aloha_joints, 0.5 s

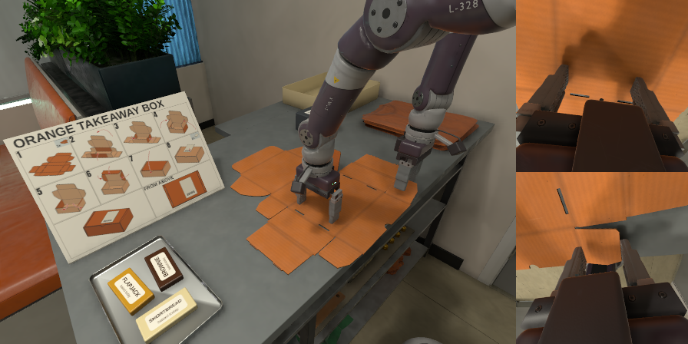R joints -4 35 45 94 42 7 -37, 373 -148 38, 0 8 -100, 0 -100 -8, 53. L joints -12 54 36 63 10 27 -87, 492 77 16, 0 -7 -100, -100 1 0, 93. Torso joints 781. Base. Camera 174 531 498, 64 -53 -56, -67 -74 -7
[-0.212, 0.950, 0.621, 1.092, 0.166, 0.470, -1.515, 0.99, -0.075, 0.616, 0.781, 1.647, 0.726, 0.124, -0.643, 0.56, 0.781, 0.000, 0.000, 0.000]

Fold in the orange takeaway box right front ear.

[-0.209, 0.978, 0.624, 1.072, 0.206, 0.465, -1.548, 1.00, -0.280, 0.636, 0.529, 1.823, 0.635, 0.160, -0.353, 0.53, 0.779, 0.000, 0.000, 0.000]
